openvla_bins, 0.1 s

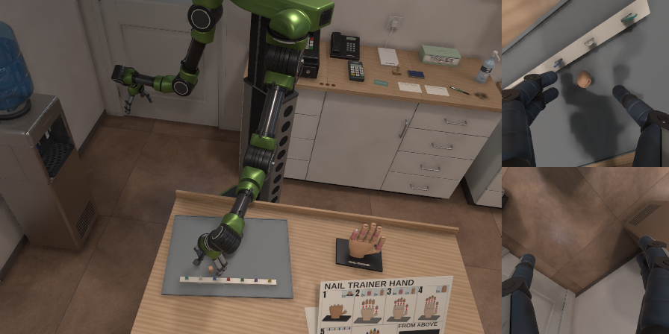R -610 -336 2136, -6 70 71, -72 46 -51, 126, tips 0 -75 146, 12 74 147, -12 74 147. L -147 353 1421, -5 70 71, -80 -45 39, 69, tips 0 44 145, 12 -43 147, -12 -42 147. Base. Camera 2182, 6 -70 -71

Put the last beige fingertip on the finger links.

128 128 128 128 128 128 255 128 128 128 128 128 128 128 128 128 128 131 131 127 128 129 92 128 126 128 128 130 128 128 130 128 128 128 128
